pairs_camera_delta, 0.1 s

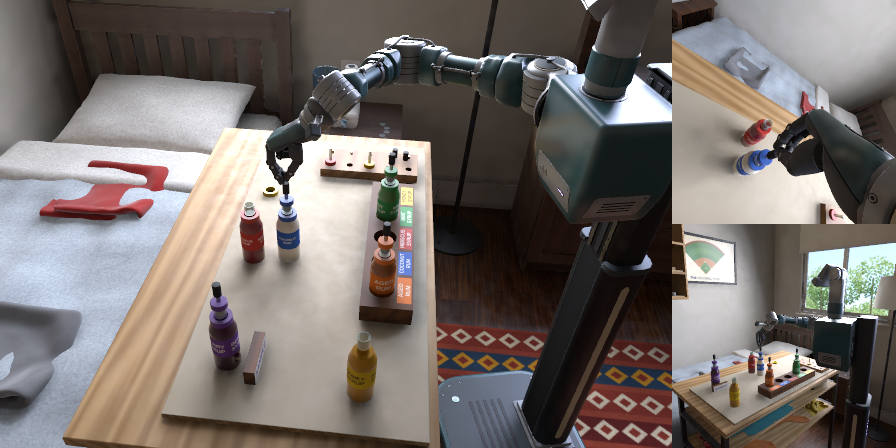R -106 -100 1228, -1 78 63, -97 -16 18, 0, tips 16 47 121, 25 54 126, 5 51 122, -10 41 59, -21 40 54. Base. Camera 934, 2 -78 -63

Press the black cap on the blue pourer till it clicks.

position x=+1 y=-2 z=-1 rotation rx=+0.0 ry=+0.1 rz=+0.0 grip=+38 thumb thumb_x=-1 thumb_y=-28 thumb_z=+4 index index_x=+0 index_y=+20 index_z=+0 middle middle_x=+1 middle_y=+22 middle_z=+3 ring ring_x=+0 ring_y=-1 ring_z=+6 little little_x=+1 little_y=+0 little_z=+5 | base forward=+0 left=+0 turn_left=+0.0
